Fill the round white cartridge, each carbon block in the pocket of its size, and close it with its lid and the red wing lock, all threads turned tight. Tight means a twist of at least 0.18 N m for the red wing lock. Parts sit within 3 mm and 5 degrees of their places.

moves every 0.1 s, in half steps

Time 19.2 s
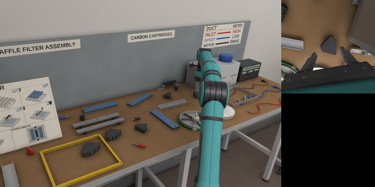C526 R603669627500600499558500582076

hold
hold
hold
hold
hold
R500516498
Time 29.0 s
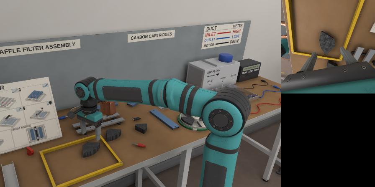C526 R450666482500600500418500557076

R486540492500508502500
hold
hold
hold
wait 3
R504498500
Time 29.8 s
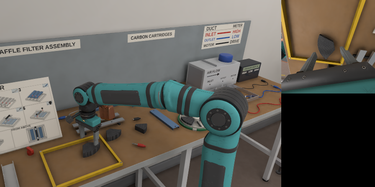C526 R448670481500600500419500559076

hold
hold
R502498500
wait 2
R502512492500502500500
R504524486500504500500
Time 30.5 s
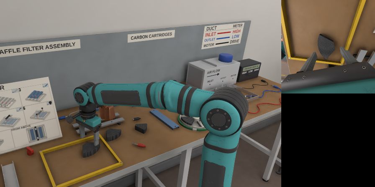C526 R449671481500600500420500559076

R504534486
R504534490
R502528496
R502520498
hold
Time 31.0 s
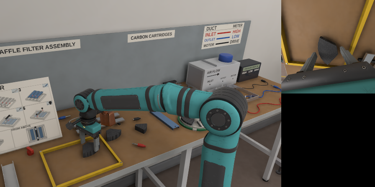C526 R449677479500600500420500560076

R502502500
hold
R502498500500500500474
hold
hold
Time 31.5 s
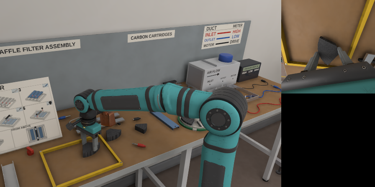C526 R449678480500600500420500560060

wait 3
R502482500
R502460500
R508418504500494500500
R520388512500484500500
R553382531500470500500
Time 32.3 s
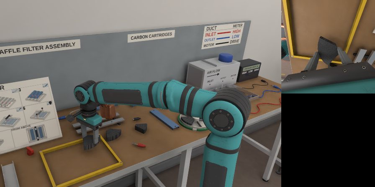C526 R451665481500600500418500557060

R585398552500458500500
R618434571500448500500
R634466583500442500500
R644488589502438500500
R646498591502434500500
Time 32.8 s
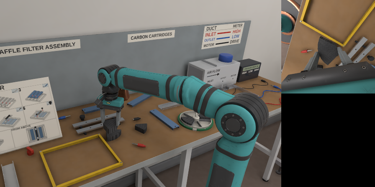C526 R474654496499600499402499522060

R646498591502432500500
R646500589502430498500
R646500591502428498500
R648500589502426498500
R646500591502424500500
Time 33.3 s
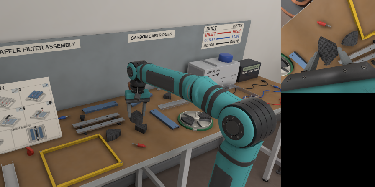C526 R503654514499600499404499472060

R646500589502424500500
R646498591502424498500
R648498591502424498500
R648498591502426498500
R646500591502426498500
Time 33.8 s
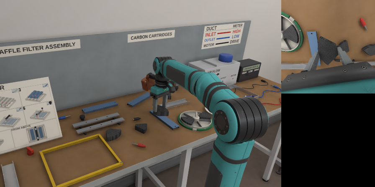C526 R533654532499600500432499427060

R646500591502428498500
R646500591502430498500
R646500589500432498500
R646502589500434498500
R646506589500438498500
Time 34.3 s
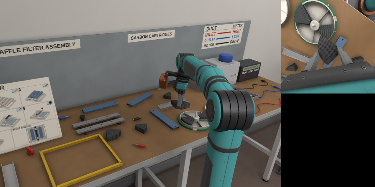C526 R562654551499600499474499403060

R642514587502442498500
R622542575502452498500
R593570558502462498500
R557580533500476498500
R528570515
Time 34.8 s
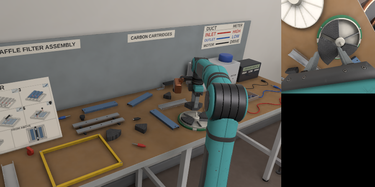C526 R582665564500600500503500400060

R510542502
hold
hold
R500498498
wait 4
R498496496
hold
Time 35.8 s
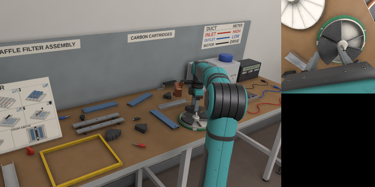C526 R583669564500600500504500400060

hold
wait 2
R502498498
R502500496
R502504496
R500508496
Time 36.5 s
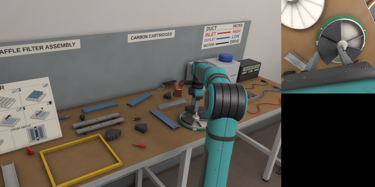C526 R583670564500600500504500400060

R500512496
R500514498
R500512498
R500512498
R500512496
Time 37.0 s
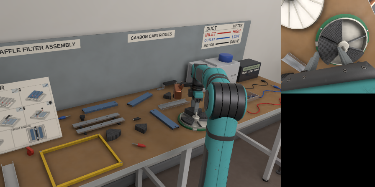C526 R583673564500600499504499400060

R500512496
R500510498
R500506498
R500502498500500500510
R500498498500500500505
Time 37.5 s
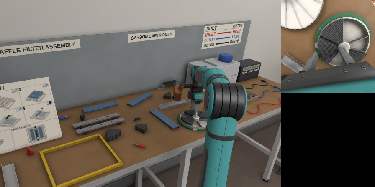C526 R583675564500600500504500400070

hold
hold
hold
R502498496
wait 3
R500480498
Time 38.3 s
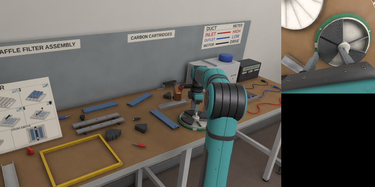C526 R583675564500600499504499400065

R498460500
R492426512502504500500
R483404532502508500511
R464412571500514500500
R446436605500520500500
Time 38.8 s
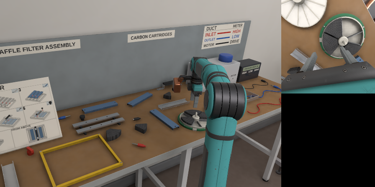C526 R581662568500600500500500400076

R431468634500524502500
R425486644500526502500
R423494646500528500500
R425498646500528500500
R423502648502528500500
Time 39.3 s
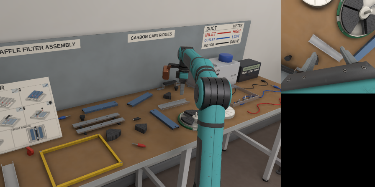C526 R566658597500600499482499402076

R427510644502528500500
R433534630502526500500
R444556607502522500500
R462566571502516500500
R481558536
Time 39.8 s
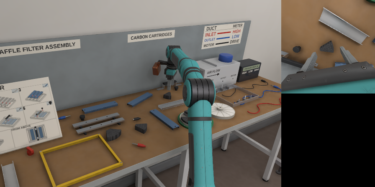C526 R553665622500600500465500406076

R494536510
hold
hold
hold
hold
R500516496
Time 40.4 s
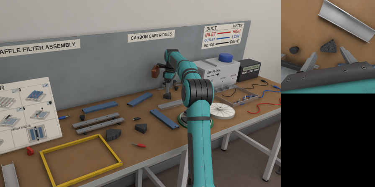C526 R552670624500600500464500407076

R500534496
R500542496
R500534498
R500520498
hold
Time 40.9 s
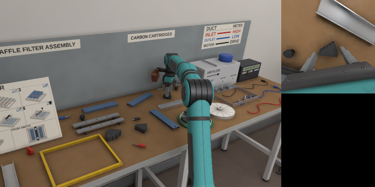C526 R552677624500600500464500407076

hold
R500496498500500502474
hold
hold
hold
